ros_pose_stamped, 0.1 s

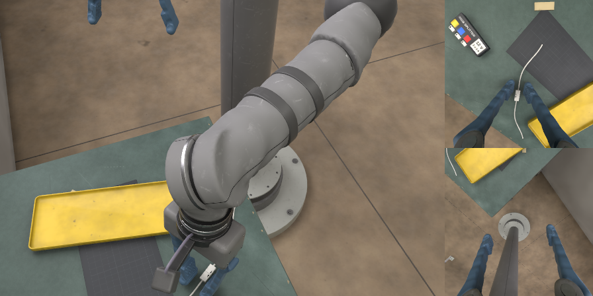R 400 -115 1051, 0 0 -100, 8 -100 0, 124. L 740 106 869, 13 -5 -99, -34 -94 0, 22. Camera 964 209 1505, -59 -17 -79, -28 96 0
right_pose: {position: {x: 0.3996, y: -0.1149, z: 1.0510}, orientation: {x: -0.999, y: -0.040, z: 0.000, w: 0.000}}
right_gripper: {position: 0.1240}
left_pose: {position: {x: 0.7400, y: 0.1062, z: 0.8689}, orientation: {x: 0.983, y: -0.172, z: 0.068, w: 0.014}}
left_gripper: {position: 0.0220}

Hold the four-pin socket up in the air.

left_pose: {position: {x: 0.7378, y: 0.1066, z: 0.8619}, orientation: {x: 0.983, y: -0.172, z: 0.068, w: 0.014}}
